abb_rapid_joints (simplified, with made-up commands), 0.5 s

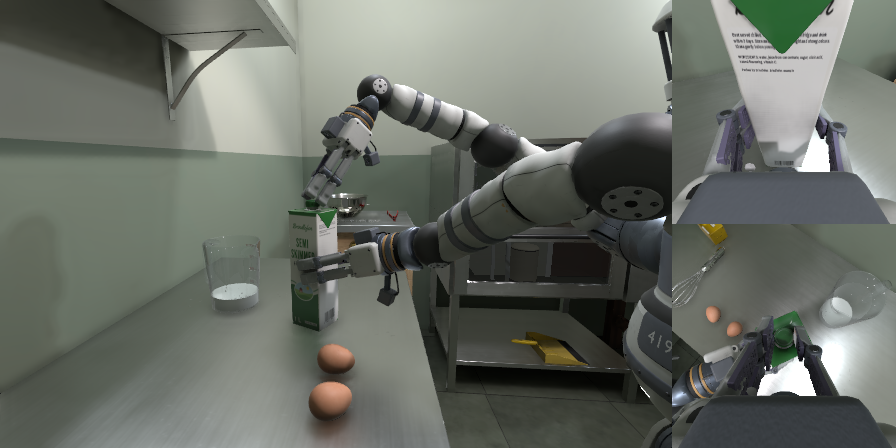R joints 134 14 59 34 -40 -75 -21, 594 -134 256, 47 37 -80, 61 -79 -1, 26. L joints 127 -4 51 82 -152 -36 118, 587 -125 115, 86 -43 -29, -45 -89 0, 66. Torso joints 443. Camera 479 507 309, 12 -98 -17, -99 -12 -1
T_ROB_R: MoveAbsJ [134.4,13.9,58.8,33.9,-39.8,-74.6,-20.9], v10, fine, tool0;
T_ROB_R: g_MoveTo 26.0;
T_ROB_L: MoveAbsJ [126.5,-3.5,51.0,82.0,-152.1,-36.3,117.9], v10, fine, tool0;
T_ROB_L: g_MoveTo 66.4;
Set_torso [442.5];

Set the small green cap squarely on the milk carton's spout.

T_ROB_R: MoveAbsJ [145.0,6.7,42.0,48.8,-46.3,-64.9,25.2], v150, fine, tool0;
T_ROB_R: g_MoveTo 22.1;
T_ROB_L: MoveAbsJ [126.5,-3.6,50.9,81.9,-151.9,-36.2,117.8], v10, fine, tool0;
T_ROB_L: g_MoveTo 62.9;
